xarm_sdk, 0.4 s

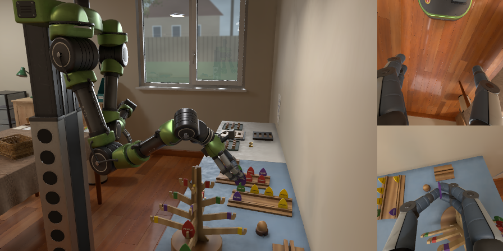R 633 -359 1035, 63 -20 -75, -30 -96 0, 0, tips 0 -7 144, 12 6 146, -12 7 146. L 17 422 887, 0 0 -100, -100 0 0, 126, tips 0 75 145, 12 -74 147, -12 -74 147. Base. Camera 516 -1208 1404, -4 97 -24, 100 4 0
right.set_servo_cartesian([633.5, -359.0, 1035.3, 179.6, -41.5, -17.0])
right.set_gripper_position(0)
right.move_thumb(0.0, -6.6, 143.9)
right.move_index(11.5, 6.3, 146.2)
right.move_middle(-11.5, 6.9, 145.9)
left.set_servo_cartesian([16.8, 422.0, 886.8, 179.9, 0.0, -90.0])
left.set_gripper_position(850)
left.move_thumb(0.0, 75.2, 145.4)
left.move_index(11.5, -74.1, 146.5)
left.move_middle(-11.5, -74.1, 146.5)
base.move(0.0, 0.0, 0.0)

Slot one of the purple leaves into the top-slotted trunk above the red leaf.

right.set_servo_cartesian([560.2, -448.9, 1068.7, 180.6, -41.1, -16.7])
right.move_thumb(0.0, 22.8, 123.2)
right.move_index(11.5, -20.6, 130.4)
right.move_middle(-11.5, -17.8, 130.7)
left.set_servo_cartesian([16.8, 421.9, 886.9, 179.9, -0.1, -90.0])
base.move(0.0, 0.1, 0.0)
